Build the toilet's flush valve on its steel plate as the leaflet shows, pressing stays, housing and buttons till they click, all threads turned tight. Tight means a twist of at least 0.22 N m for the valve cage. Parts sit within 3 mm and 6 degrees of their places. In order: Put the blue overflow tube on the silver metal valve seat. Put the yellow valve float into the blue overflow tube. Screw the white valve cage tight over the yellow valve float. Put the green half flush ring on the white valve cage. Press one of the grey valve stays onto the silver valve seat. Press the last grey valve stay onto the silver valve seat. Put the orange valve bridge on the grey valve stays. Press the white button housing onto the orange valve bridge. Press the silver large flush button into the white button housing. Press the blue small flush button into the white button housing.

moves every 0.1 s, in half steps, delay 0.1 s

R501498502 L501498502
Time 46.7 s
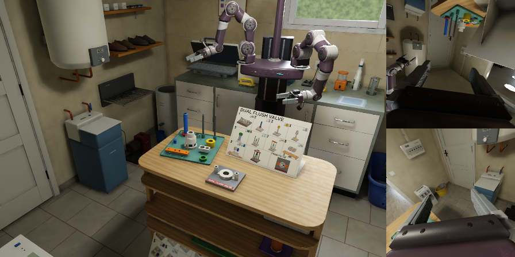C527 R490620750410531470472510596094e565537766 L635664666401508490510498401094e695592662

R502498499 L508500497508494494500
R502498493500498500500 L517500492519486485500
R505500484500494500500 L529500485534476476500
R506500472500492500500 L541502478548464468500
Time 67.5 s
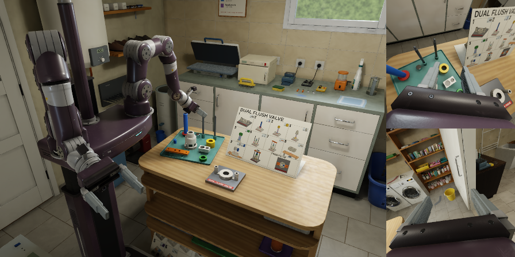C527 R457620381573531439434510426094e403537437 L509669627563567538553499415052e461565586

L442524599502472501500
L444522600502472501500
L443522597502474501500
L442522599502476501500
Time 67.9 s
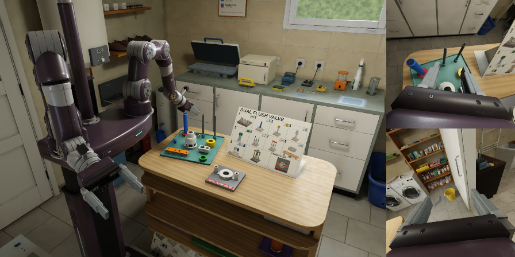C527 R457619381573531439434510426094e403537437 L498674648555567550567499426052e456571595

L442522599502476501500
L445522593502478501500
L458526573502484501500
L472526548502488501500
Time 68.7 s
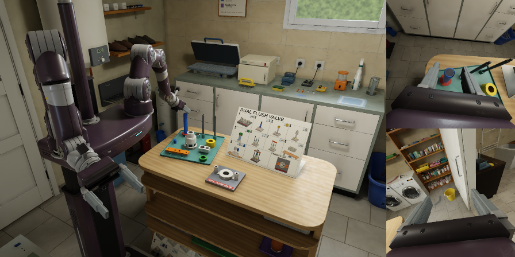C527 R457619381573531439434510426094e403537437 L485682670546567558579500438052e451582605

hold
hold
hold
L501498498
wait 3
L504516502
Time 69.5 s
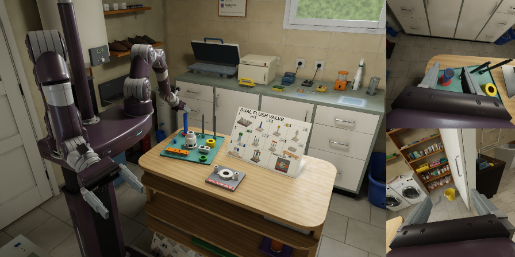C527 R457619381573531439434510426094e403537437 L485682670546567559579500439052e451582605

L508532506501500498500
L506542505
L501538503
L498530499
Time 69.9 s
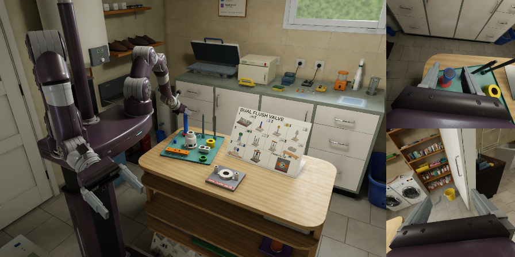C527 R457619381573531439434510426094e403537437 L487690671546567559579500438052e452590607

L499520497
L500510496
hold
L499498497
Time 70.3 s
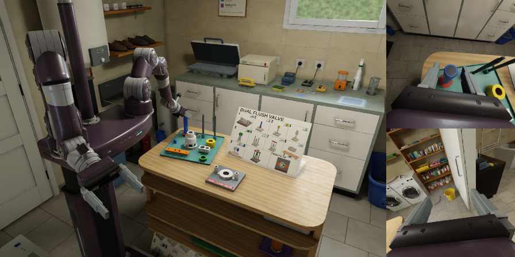C527 R457619381573531439434510426094e403537437 L487693671546566559579500438052e452593607

L498498499502500501460
L498498499502500501460
L499498497500500500460
L499496497500500500490
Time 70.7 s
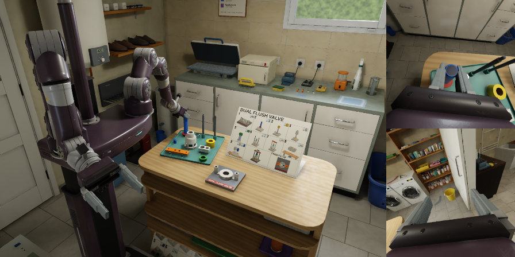C527 R457619381573531439434510426094e403537437 L487693671546566559579500438026e452593607

L499496497500500500490
L501498498500500500490
hold
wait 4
L499466497
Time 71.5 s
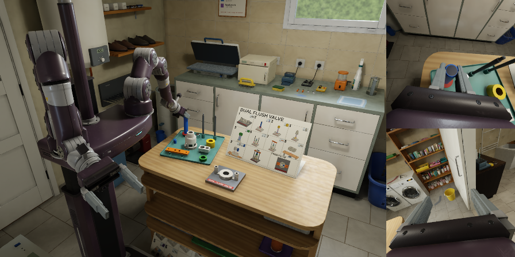C527 R457619381573531439434510426094e403537437 L487693671546566559579500438026e452593607

L499436497
L506422492
L517430479500502500500
L543450459500510500500
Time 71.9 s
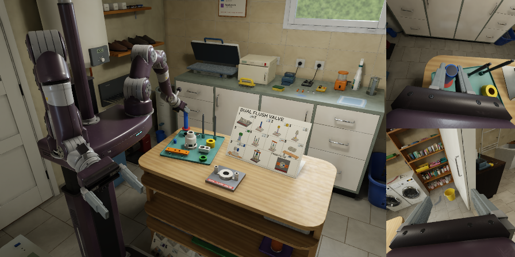C527 R456619381573531439434510426094e403537437 L488679669546566559579501438026e453580603

L565472436500516500500
L577488424500520500500
L579496421501520498500
L579500421499522497500
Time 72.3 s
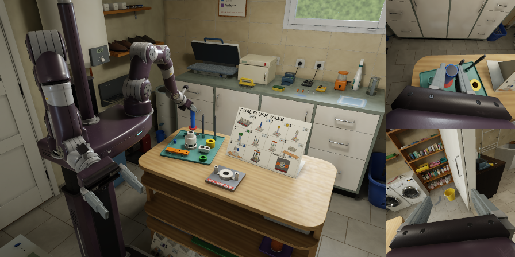C527 R457619381573531439434510426094e403537437 L503676655553566553571501429026e460576596

L578498418498522499500
L578498418500524500500
L578498418500526500500
L578498418500526500500
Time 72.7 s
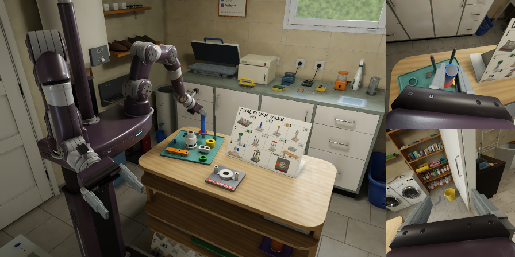C527 R457620381573531439434510426094e403537437 L519676639560566544558501419026e468575590

L577498415500528500500
L568500411501528498500
L558500404499530497500
L544498397498532499500
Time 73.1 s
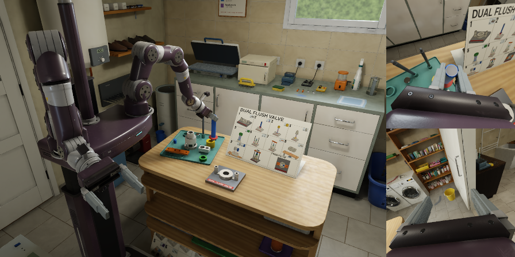C527 R457620381573531439434510426094e403537437 L534676620568566532542501409026e475575583

L533498392498534499500
L522498388498534499500
L512498385500532500500
L509498386500532500500
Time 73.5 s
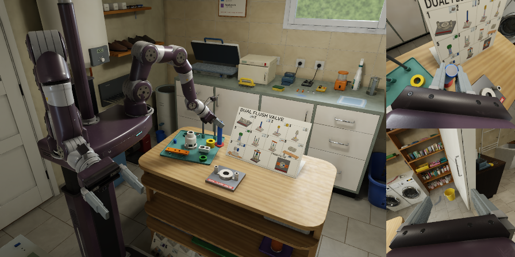C527 R457620381573531439434510426094e403537437 L539676598573566516520501402026e478573575

L507500385498532499500
L509500386498534499500
L507500385498534499500e520496463
Re502498496 L507498385500532500500e522494460
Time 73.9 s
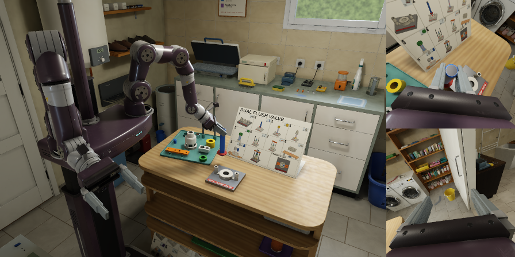C527 R457620381573531439434510426094e403537437 L541677574575566499497501400026e481572567

L506500387500530500500
L506502392498530499500
L505508404498528499500
L500522436498518499500
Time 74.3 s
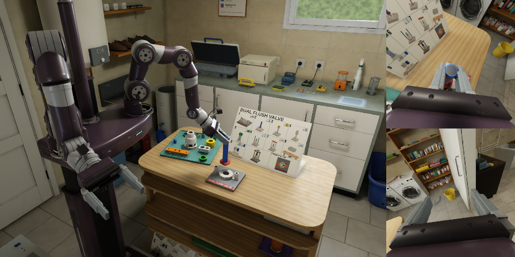C527 R457620381573531439434510426094e403537437 L542677555573567486480501402026e484572560

L498534468
L497524492500502500500
L498508499
hold
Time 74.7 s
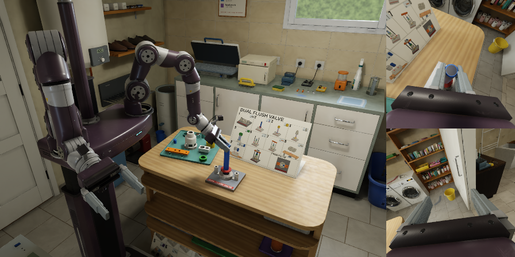C527 R457620381573531439434510426094e403536437 L543683548572567481474501403026e487577556

hold
hold
hold
L497498501
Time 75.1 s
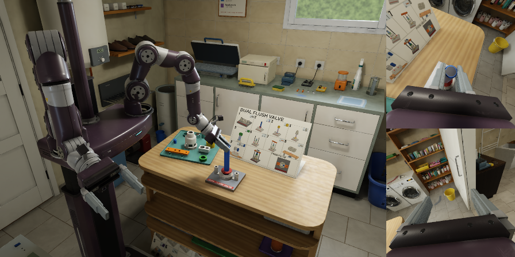C527 R457620381573531439434510426094e403536437 L543682548572567481474501403026e487577556

hold
hold
L497498501
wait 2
L501502498500500504500
L504508497499500506500
L502512496500500504500
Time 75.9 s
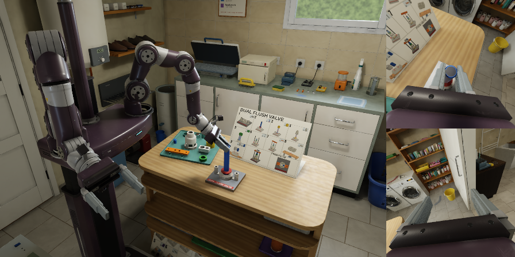C527 R457620381573531439434510426094e403536437 L543683548571567481474501403026e488576556

L500514500
L497516501
L497520501
L496516500
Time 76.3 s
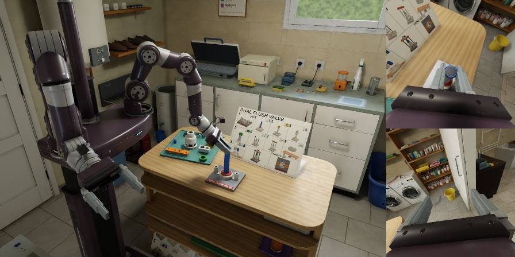C527 R457620381573531439434510426094e403536437 L543686548570569481474500403026e489579556

hold
hold
hold
L497506501
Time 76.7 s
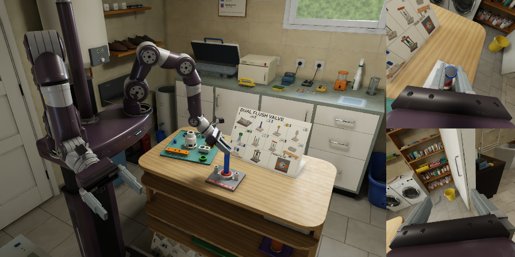C527 R456620381573531439434510426094e403537436 L543686548571568481474500403026e489579556

L497494501
L497484501
L500476500
hold
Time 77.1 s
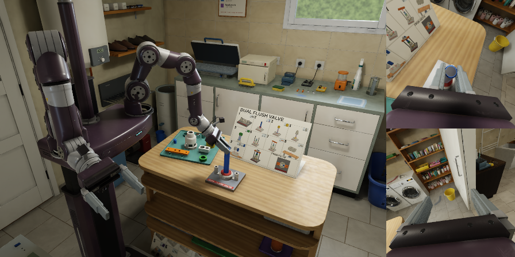C527 R457620381573531439434510426094e403537437 L543684548570569481474500403026e488576556

hold
L497496501
hold
L499500502
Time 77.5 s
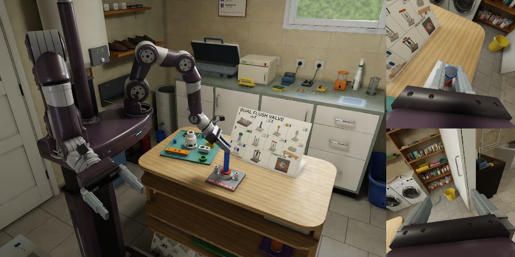C527 R457620381573531439434510426094e403536437 L543683548570569481474500403026e488576556

L498508499
L498518499
L498522499
L498520499
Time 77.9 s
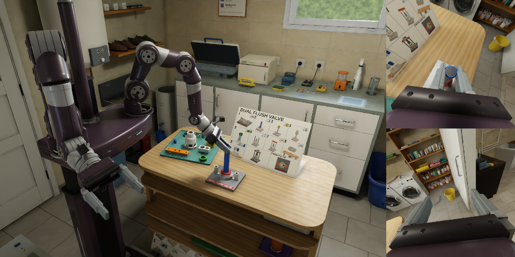C527 R457620381573531439434510426094e403536437 L543685548570569481474500403026e489579556

L496514500
hold
hold
hold
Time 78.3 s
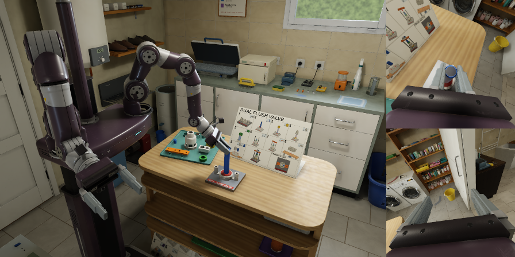C527 R456620381573531439434510426094e403536436 L543686548571568481474500403026e489579556

L498504499
L498492499
L498482499
L497476501
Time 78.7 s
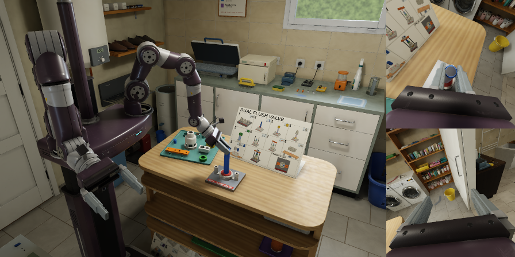C527 R457620381573531439434510426094e403537437 L543685548570569482474500403026e488577556

L497482501
hold
hold
hold
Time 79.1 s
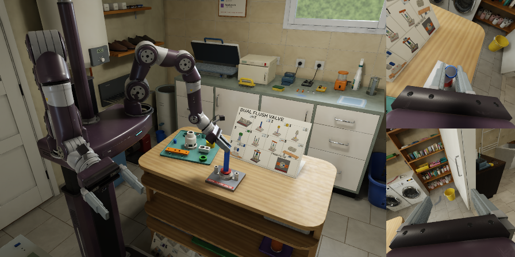C527 R457620381573531439434510426094e403536437 L543682548570569481474500403026e488575556

L499500502499500497500
L497500501497500496500
L497502501
L496506500
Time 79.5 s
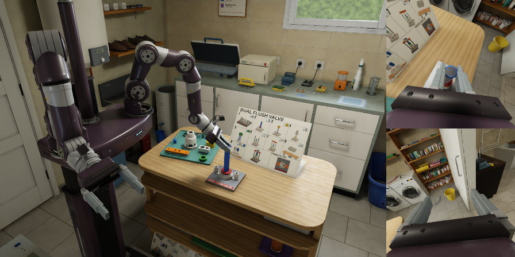C527 R457620381573531439434510426094e403536437 L543683548571568481474500403026e488576556

L496512500
L498518499
L500512500
hold
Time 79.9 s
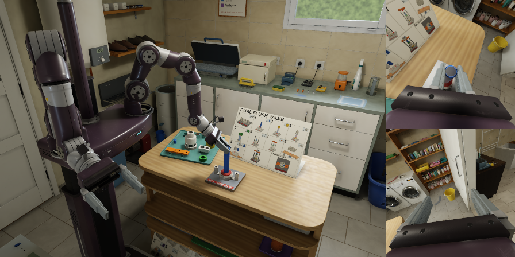C527 R457620381573531439434510426094e403536437 L543686548571568481474499403026e489579556

hold
L497500501500500500512
hold
hold
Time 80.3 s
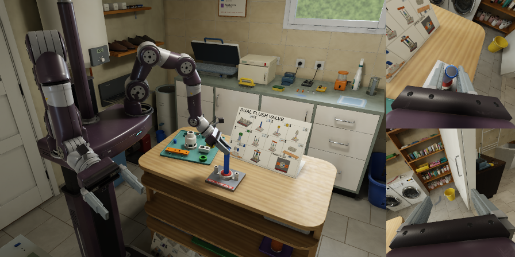C527 R457620381573531439434510426094e403536437 L543686548571568481474499403038e489579557

hold
hold
L498498499
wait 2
L500466500
L498436504500498500540
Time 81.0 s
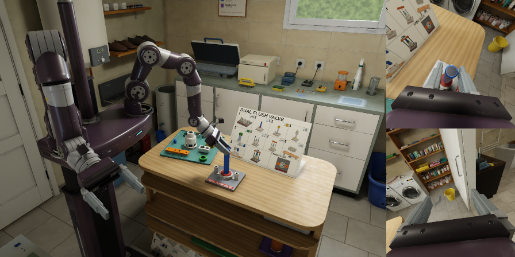C527 R457620381573531439434510426094e403536437 L543684548571568481474500403038e488577556

L494430522502494501540e461440498
Re499500502 L490446544502486501530e464452509
L484482573501478503500
L484516597500470504500
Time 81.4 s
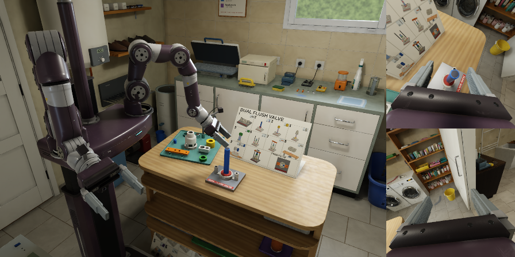C527 R456619381573531439434510426094e403536437 L541673556572568488483500401080e482568558

L482538609500466504500
L479540610500466504500
L477538611501464503500
L475536610503464504500
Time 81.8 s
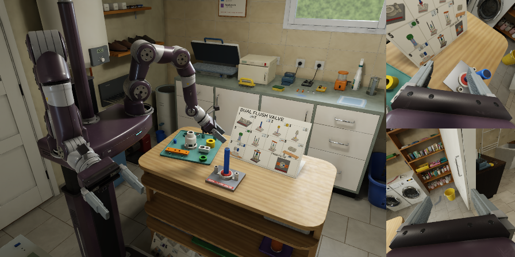C527 R457620381573531439434510426094e403537437 L538681579571570504507499400080e481574569

L476536608502466505500
L476536608500466504500
L476536608500466504500
L475536610501468503500
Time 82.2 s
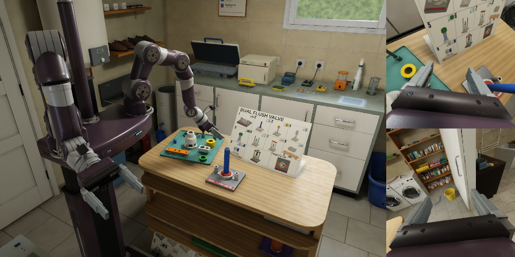C527 R457620381573531439434510426094e403537437 L534688598567572518527499404080e480579576

L475536610501470503500
L474538607500470504500
L475540601500470504500
L477544591500474504500
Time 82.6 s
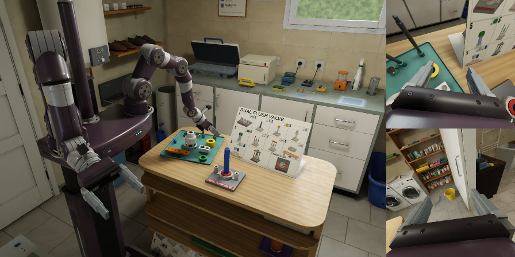C527 R457620381573531439434510426094e403537437 L529696621560574531546499411080e478588586

L483548567501482503500
L489550541501488503500
L492550521
L495546506
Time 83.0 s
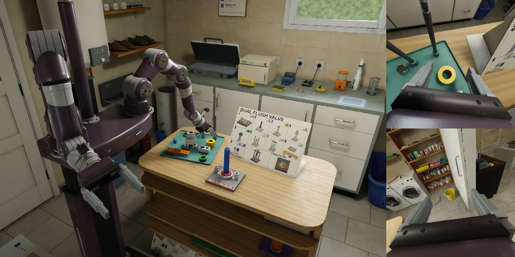C527 R457619381573531439434510426094e403537437 L527708634555575537556500417080e478601593

L497528501
hold
hold
hold
hold
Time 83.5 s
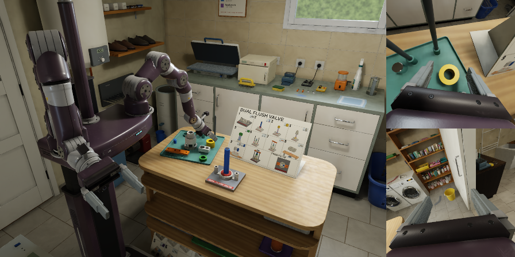C527 R457620381573531439434510426094e403537437 L527712634555575538556500417080e478605593

L498516499
L501536498
L501542498
L499536497501502498500
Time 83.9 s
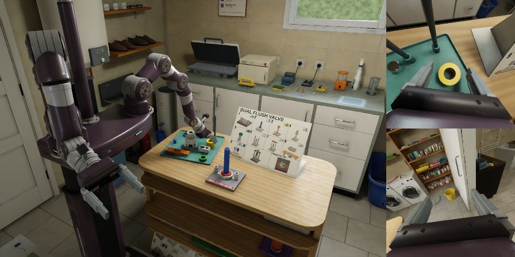C527 R457620381573531439434510426094e403537437 L527718634555575538556500417080e478611593

L498528499
L496522498
hold
L498502499
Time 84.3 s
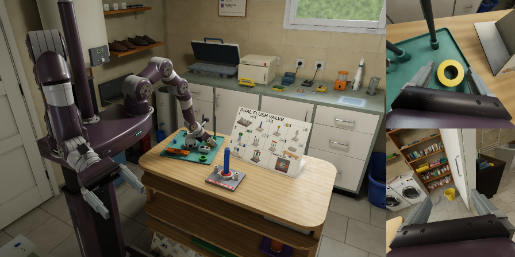C527 R457619381573531439434510426094e403537437 L527723634555574537556500417080e478616593

hold
L498498499500500500460
L498498499500498500460
L499498497500498500460
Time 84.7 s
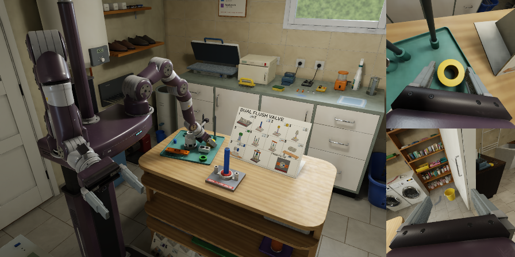C527 R457619381573531439434510426094e403537437 L527723635555574538556500417055e478616593

L499498497500500500490
L498498499500502500490
L498498499500500500490
hold
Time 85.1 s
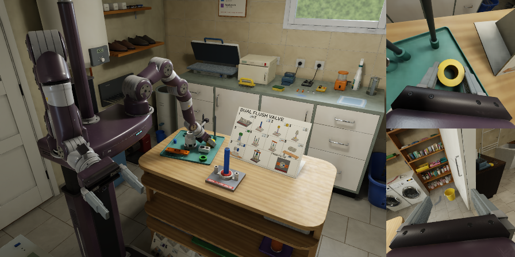C527 R457620381573531439434510426094e403537437 L527723634555575537556500417054e478616593

hold
hold
hold
L500466500
L499434497
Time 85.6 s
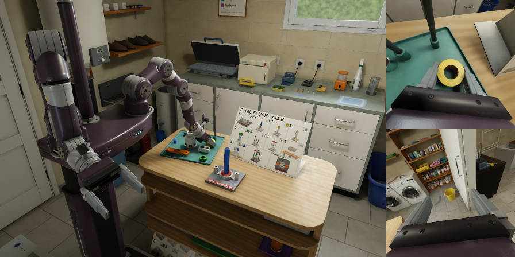C527 R457620381573531439434510426094e403537437 L527721634555574538556500417054e478614593

L502410492
L503402479500502500500
L510406458498510499500
L514418436498516499500
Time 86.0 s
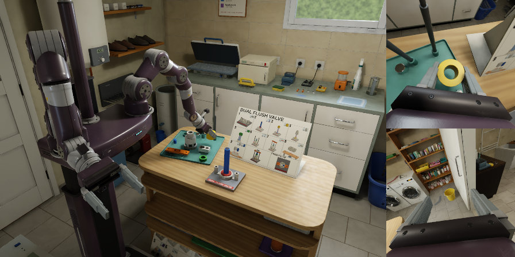C527 R457620381573531439434510426094e403537437 L528702630556574536554500416054e478595590

L516436417498522499500
L519450402498526499500
L520458396498530499500
L521460394498530499500
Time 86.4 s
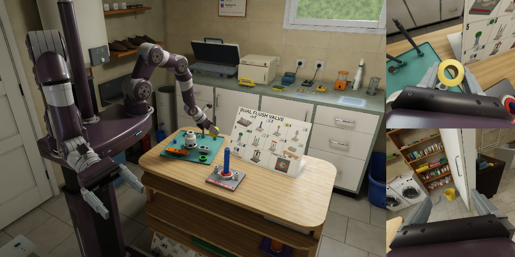C527 R457620381573531439434510426094e403537437 L531692614561574528542500409054e479585584

L521462394498530499500
L522462393498532499500
L519462393498532499500
L519462393498532499500
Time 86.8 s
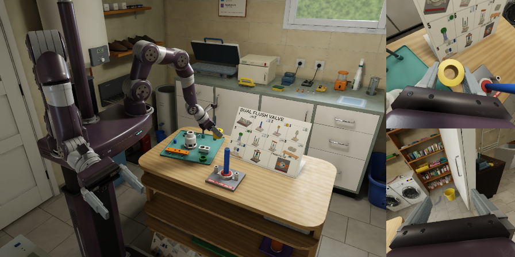C527 R457620381573531439434510426094e403537437 L535684592565574514522500402054e480577574

L519462393498534499500
L517462393500534500500
L516462394498534499500
L516462394498534499500
